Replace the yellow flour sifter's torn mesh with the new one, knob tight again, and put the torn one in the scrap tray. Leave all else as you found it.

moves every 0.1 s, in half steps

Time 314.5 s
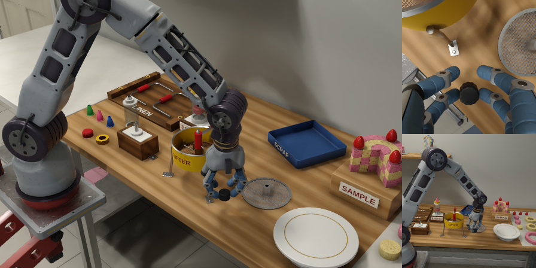C533 R510699487498599514600501508022t518481647i518519647m482521647r482479647e443574494

R508574485499522498500t500495500i500506500m500500498r500501498
R502554495499510498500t500492500i500509500m500504498r500496498
R500532500t500492500i500509500m500507499r500493499
R502518499t500494500m500508500r500492500
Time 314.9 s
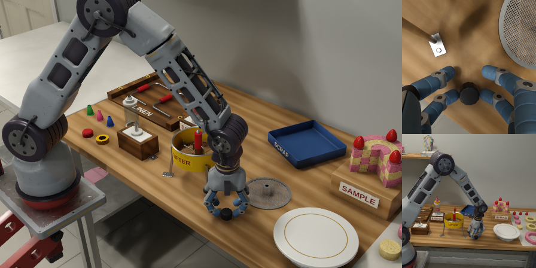C533 R511711485500599514600500498038t518473647i518527647m482524645r482476645e450579491

Rm500506501r500494501
R500502500
hold
hold
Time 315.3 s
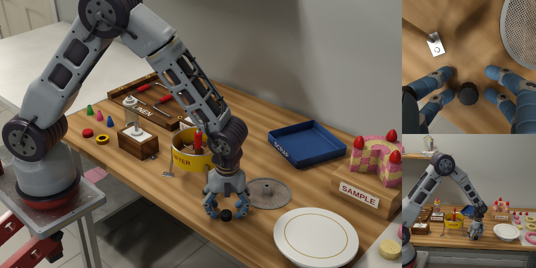C533 R511712484500599514600500498044t518470647i518530647m482530646r482470646e450579491

R500482500
R500460500
R499434503502504499500
R497416511506510499500
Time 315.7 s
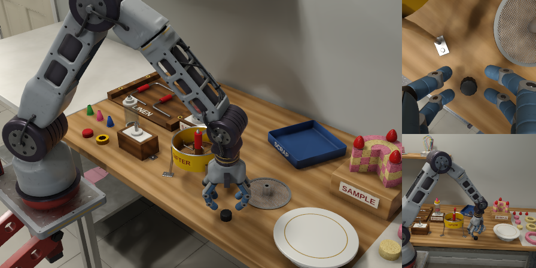C533 R511703485501599515600500496044t518470647i518530647m482530646r482470646e446576492

R492402520513520500500
R488398529520528499500t500502500i500498500m500499501r500501501
R482400540522532495500t500501500i500499500m500499500
R477406552524534494500t500504499i500493499m500494499r500506499
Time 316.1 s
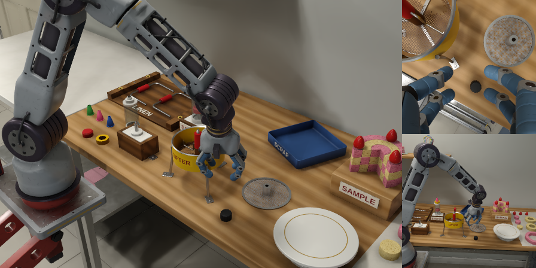C533 R508682492507596527597499476041t518471647i518529647m482529647r482471647e432567495

R475414565525536492500t500501500i500498500m500498500r500502500
R470424574525538492500t500501500i500498500m500499500r500502500
R466436583524536490500t500505500i500494499m500494499r500507499
R464450588523534488500t500501500i500499500m500499500r500501500
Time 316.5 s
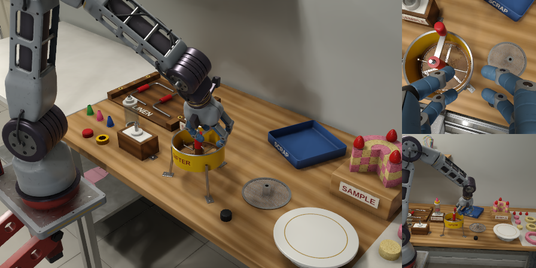C533 R502667508522589539587500452032t518475646i518523646m482524646r482477646e413560501

R465462585519530488500i500501500r500499500
R469476576515526490500
R475496557512520492500
R482514540508514494500
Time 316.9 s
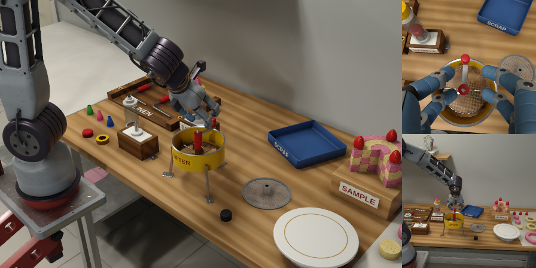C533 R496663522535583543578500437036t518474646i518525646m482525646r482474646e397558506

R491526522505508497500
R496528509
R498518501
R500506500
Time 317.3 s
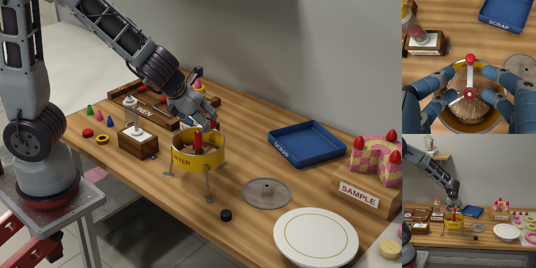C533 R495667524537582544576500435036t518474646i518525646m482526646r482474646e397558506

hold
hold
R500516500500502500500
R500532500500506500500
R500548500500506500500
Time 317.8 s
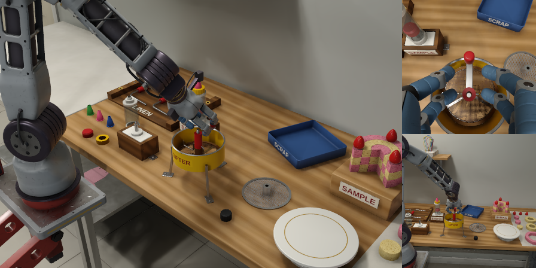C533 R495671524538582543575500433036t518474646i518525646m482526646r482474646e400558506

R500554500500506500500t500501500i500499500m500499500r500501500
R502548499t500505500i500495500m500495500r500505500
R499532498t500508500i500492500m500492500r500508500
R499516498t500510500i500489500m500490500r500511500
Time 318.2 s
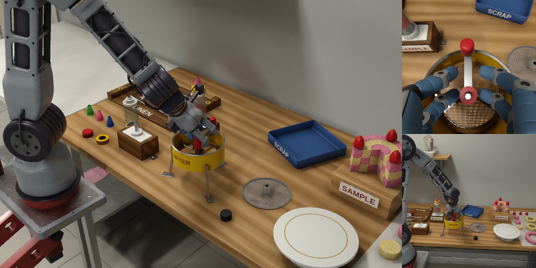C533 R495680524539582542573500432024t518480646i518520646m482520646r482480646e407559505

Rt500511500i500489500m500489500r500511500
Rt500501499i500497499m500497499r500503499
Rt500503498i500493496m500491496r500510496
Rt500508495i500486492m500482491r500518491
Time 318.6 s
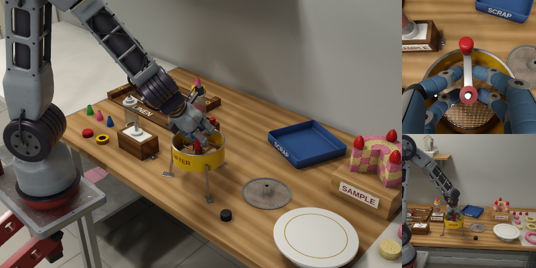C533 R495680524539582542573500432012t518485645i518513645m482517646r482483647e407559505

Rt500513494i500482491m500477489r500523489
R500496500t500511495
R500482500i500485493
R500464500
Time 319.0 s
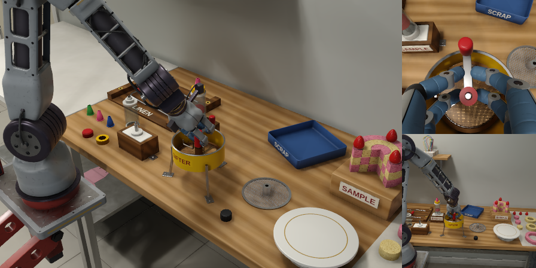C533 R495678524539582542573500432007t518487644i518510643m482516646r482484646e406559505

R500440500
R501420502
R504414503498502501500
R513420504496506502500
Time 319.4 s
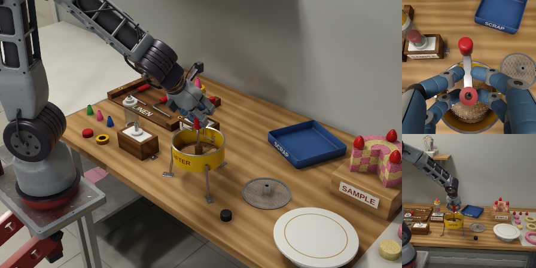C533 R496662525539582541572500431007t518487644i518510643m482516646r482484646e395558507

R532438510494512505500
R552458518492520511500
R572480526489530517500
R583496532484538522500
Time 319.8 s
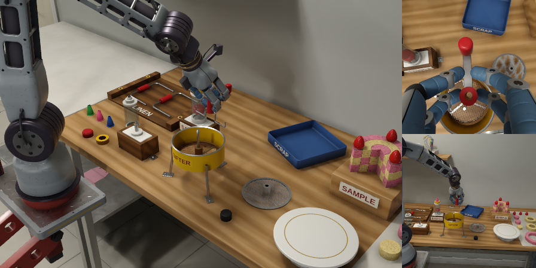C533 R507655529537588528560500420007t518487644i518510643m482516646r482484646e397558508

R589518533484542526500
R585536531486546530500
R574560525487550531500
R563578522488550533500
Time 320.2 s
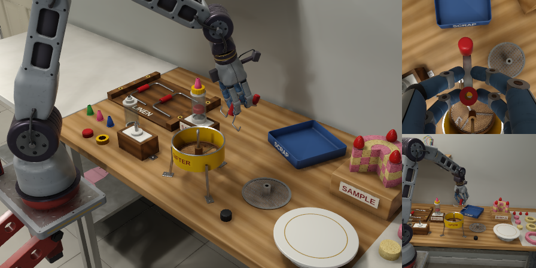C533 R523664535523597508531500405007t518487644i518510643m482516646r482484646e421563513

R548596516491548531500
R535604511495546530500
R527608509498544528500
R524608508501542529500
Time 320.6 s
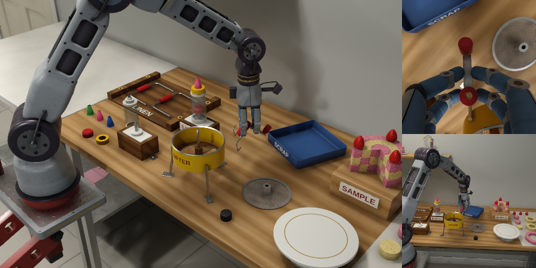C533 R530686537502600500499500400007t518487644i518510643m482516646r482484646e445575519

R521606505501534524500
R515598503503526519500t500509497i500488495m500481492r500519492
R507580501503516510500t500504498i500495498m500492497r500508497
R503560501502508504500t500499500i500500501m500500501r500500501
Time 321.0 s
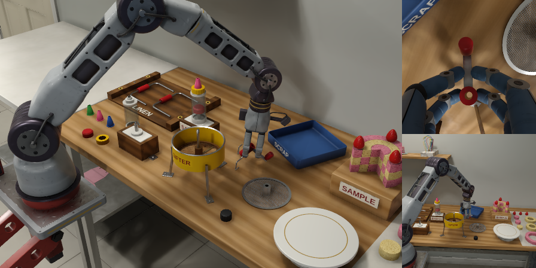C533 R532705538490600502482500402008t518487645i518511644m482517646r482483646e461588521

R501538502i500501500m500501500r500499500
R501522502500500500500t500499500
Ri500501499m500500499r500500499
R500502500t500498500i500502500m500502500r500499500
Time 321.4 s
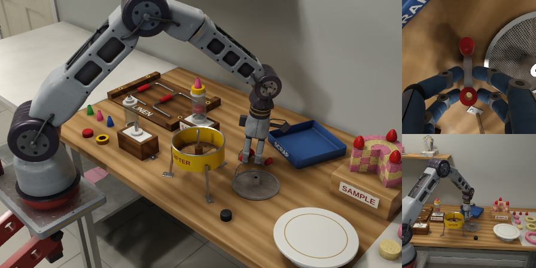C533 R532709538490600502482500402011t518485645i518512644m482518646r482481646e464590522

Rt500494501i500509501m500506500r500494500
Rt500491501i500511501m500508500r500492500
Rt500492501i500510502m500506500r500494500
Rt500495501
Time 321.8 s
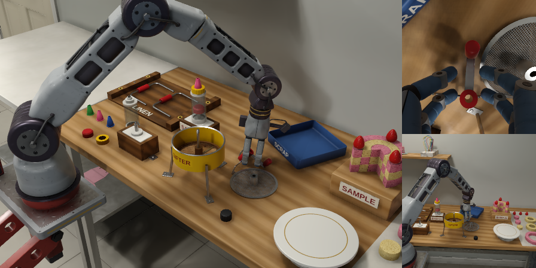C533 R532709538490600502482500402031t518476646i518523646m482525646r482474646e464590522

R500496500i500504501m500501501
R500480500t500499501
R500460500t500499500
R499434498499496498500
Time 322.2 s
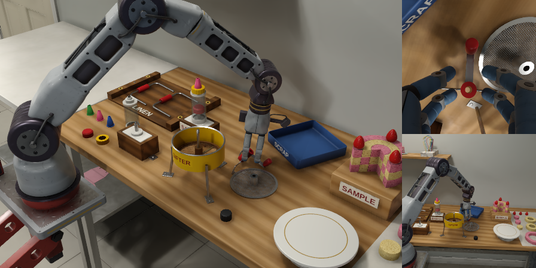C533 R532703538490600502482500402035t518474646i518526646m482526647r482474646e462589522

R495416498500490496500t500501500i500499500m500498500r500502500
R479406495499470485500t500503500i500497500m500495499r500504500
R466410490500450473500t500508499i500490498m500489497r500510498
R452416486501438466500t500501500i500499500m500498500r500501500
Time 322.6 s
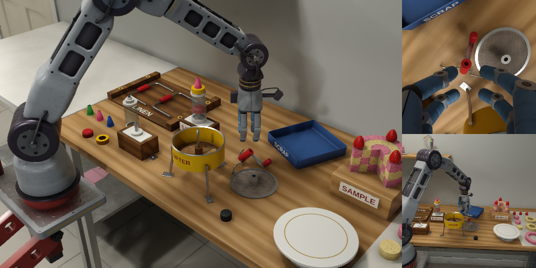C533 R528685536504600501508501400025t518479646i518520645m482519645r482480646e448577520

R446426483504434464500m500503501r500498501
R441436481509434464500i500504501
R438446480514436466500
R439456477516440469500t500499500r500499500
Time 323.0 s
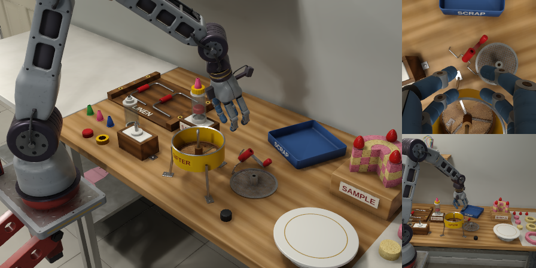C533 R516672533525595516552500414031t518477646i518524646m482523647r482477647e423563513

R439462477516444474500
R439470477519446479500
R439474477521446480500
R443478477522450482500
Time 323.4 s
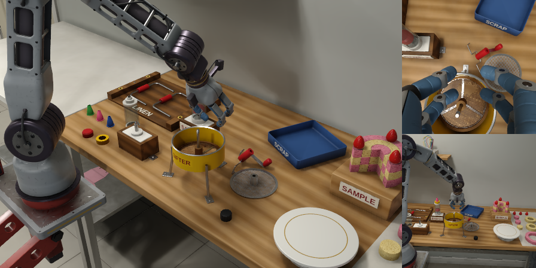C533 R505666528529589536577501436032t518476646i518524646m482524647r482476647e407559507

R445480481521454485500
R456490484519460488500
R467502488513470491500
R480516492509480495500
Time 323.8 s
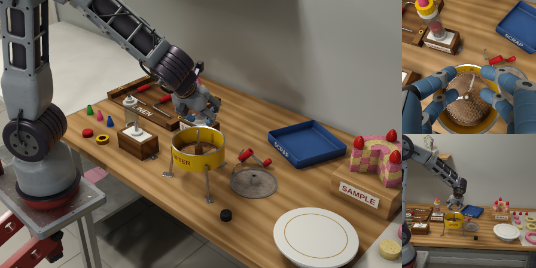C533 R495664525524580556592500461032t518476646i518524646m482524647r482476647e404559505

R487524497
R496522500503496501500
R497510499500498500500
hold
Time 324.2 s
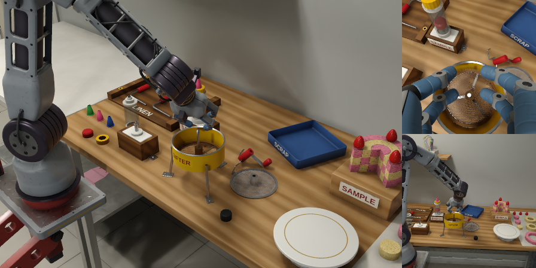C533 R494667525522579558593500464032t518476646i518524646m482524647r482476647e407559503

R500498500
hold
R500512500
R500528500
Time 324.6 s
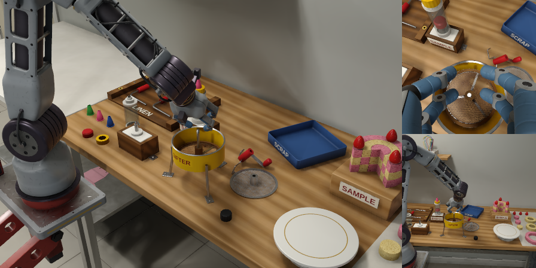C533 R494669525522579558593500464032t518476646i518524646m482524647r482476647e408559503

R499548498
R499562498
R499566498
R499560498t500501500m500499500r500501500
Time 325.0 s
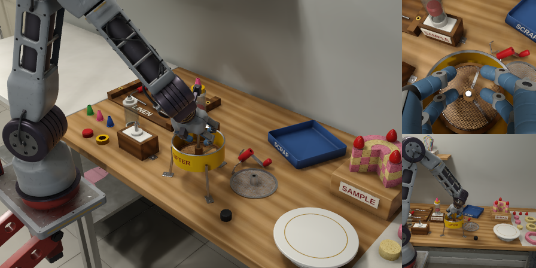C533 R494681524522579558593500464032t518476646i518524646m482524647r482476647e416561502

R499546498t500504500i500496500m500495500r500505500
R500532500t500507500i500493500m500492500r500508500
R500516500t500510500i500490500m500489500r500511500
Rt500510500i500490500m500494500r500506500
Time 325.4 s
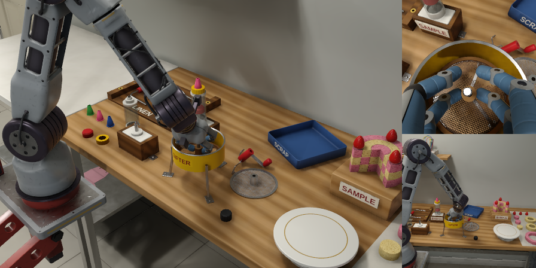C533 R494687524522579558593500464015t518485646i518516646m482516647r482483647e422563500

R500500500t500505500i500496500m500499499r500501499
Rt500501500i500498500m500497499r500503499
Rt500502499i500497498m500492497r500509497
R500486500t500505497i500492496m500486495r500514495
R500468500t500507496i500489495m500484494r500516494
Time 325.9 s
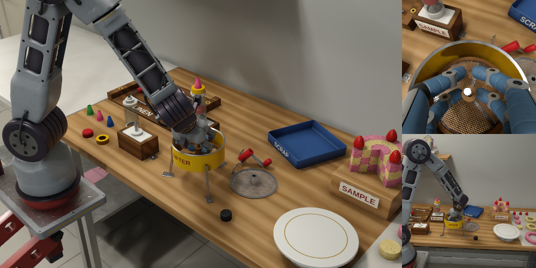C533 R494686524522579558593500464004t518490645i518510645m482516647r482484647e421563500

R500440500m500484494r500516494
R500420500t500503499
R500406500t500498501i500503501m500492497r500508497
R503404501t500497502i500504502m500493498r500507498
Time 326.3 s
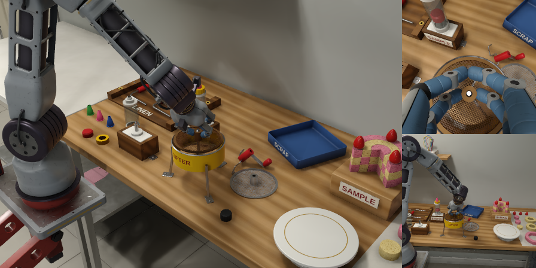C533 R494671524522579557593500464000t518492644i518506643m482516647r482484647e410560503

R512420505i500504502
R523446511500502500500t500501500i500499500m500489497r500511497
R546476519501504502500t500505498i500493497m500484494r500516494
R566496529500504500500
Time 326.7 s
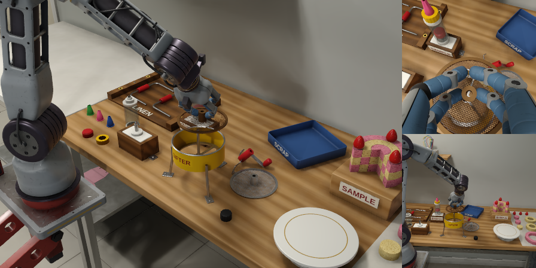C533 R499658527523579557593500463000t518492645i518507644m482516647r482484647e405559505

R586510537500506500500
R598514542502508499500t500498501i500503501m500491497r500508497
R606516545502508499500t500497501i500504502m500493498r500507498
R606518545500508500500
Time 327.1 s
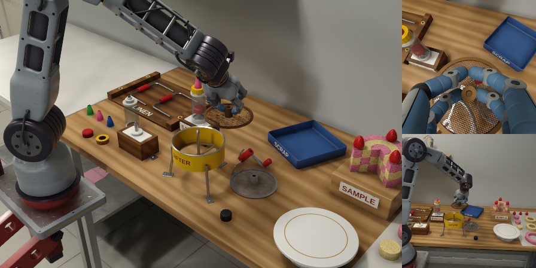C533 R518661535525579556591500459000t518491645i518508644m482516647r482484647e421563505

R606516545500508500500t500501499i500499499m500489496r500511496
R606518545501508497500t500505498i500493497m500484494r500516494
R605520543501508497500t500505498i500493497
R603524544501508497500r500516494
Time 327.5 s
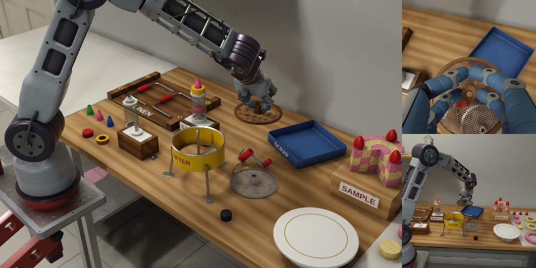C533 R540665545528579555589500454000t518493644i518506643m482515647r482484647e439570509

R602532542500510500500t500498501i500503501m500492497r500509497
R600540541500510500500t500497501i500504501m500493497r500507497
R597550540499508498500i500504501
R592556540501508497500t500501500i500499500m500489496r500511496
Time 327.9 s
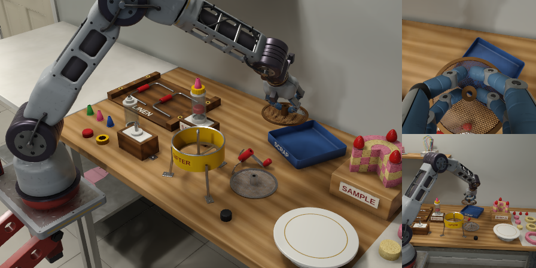C533 R560673555531579553586500449003t518491645i518509644m482516647r482484647e456582513

R586566537501508497500t500505498i500493497m500484494r500516494
R579572532502508499500i500492497
R560574525500506500500
R539572516499504498500t500498501i500503501m500491497r500508497
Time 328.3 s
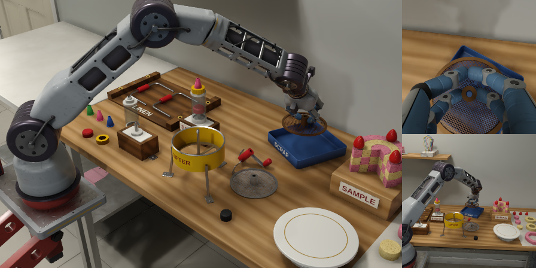C533 R576687562533579551583501445000t518493644i518506643m482516647r482484647e470597518

R520558508t500497501i500504502m500493498r500507498
R510542502
R503520501500502500500t500501499i500499499m500489496r500511496
R500508500t500505498i500493497m500484494r500516494
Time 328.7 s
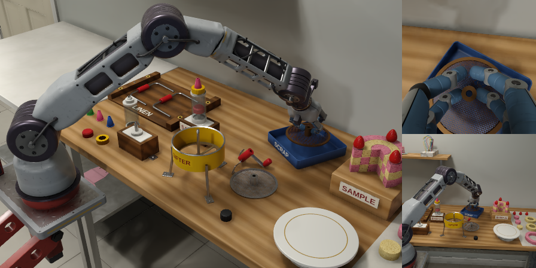C533 R579696563534579551583500444002t518491645i518509644m482516647r482484647e474603519

Ri500493497
hold
Rt500498501i500503501m500492497r500508497
R499510498t500497501i500504502m500493498r500507498
R498526496
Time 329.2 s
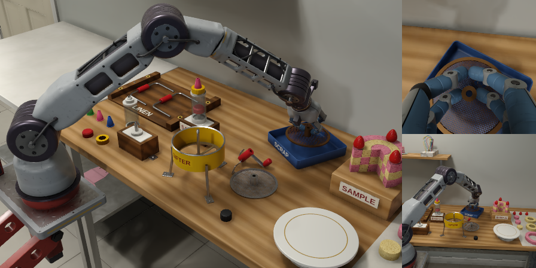C533 R579697563535579551583500444000t518491645i518508644m482516647r482484647e474603519

R497542495t500497501i500503501m500494498r500506498
R497546495t500493501i500507501m500499498r500501498
R498538496t500488501i500512501m500506499r500495499
R499524498t500488501i500513502m500508500r500493500
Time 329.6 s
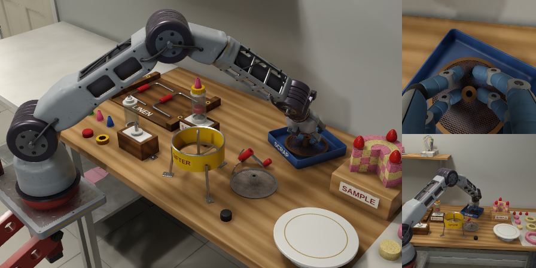C533 R578705562535579551583500444011t518486646i518513645m482517647r482483647e477606519

R499510498i500509501m500507500r500493500
Rm500504500r500496500
hold
hold
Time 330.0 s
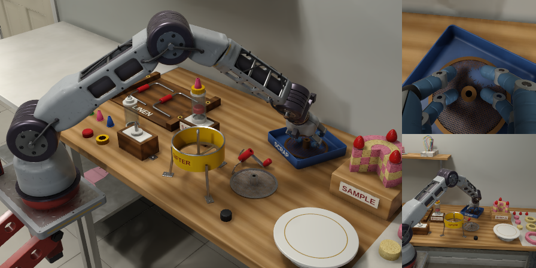C533 R578707562535579551583500443032t518476647i518524647m482524647r482476646e477607519

R500482500
R500462500
R495442496502498499500
R486440487500494500500
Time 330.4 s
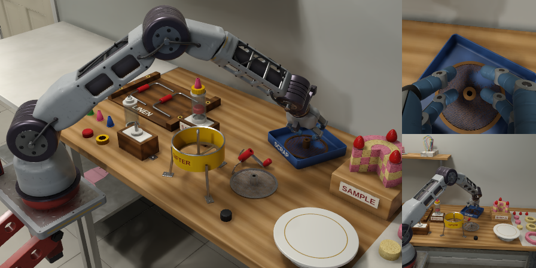C533 R578699561534579551583500444032t518476647i518524647m482524647r482476646e475604519

R468444469500484500500
R451456453500476500500
R436466436500468500500
R425472428500462500500
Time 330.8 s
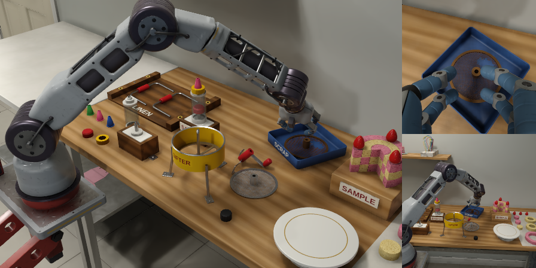C533 R567690551525579556592499461032t518476647i518524647m482524647r482476646e469595512

R420480422501460502500
R417488421501460502500
R417500421501460502500
R420510422500460500500
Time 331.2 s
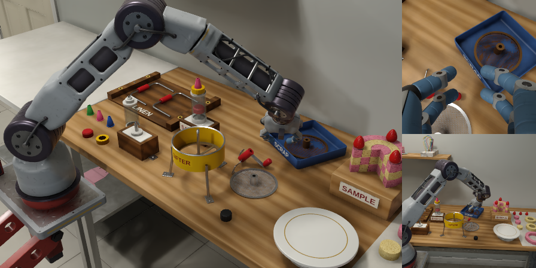C533 R550688534508579561599500487032t518476647i518524647m482524647r482476646e464590502

R423520425500462500500
R427528432500464500500
R440538448499472503500
R456544466499480503500
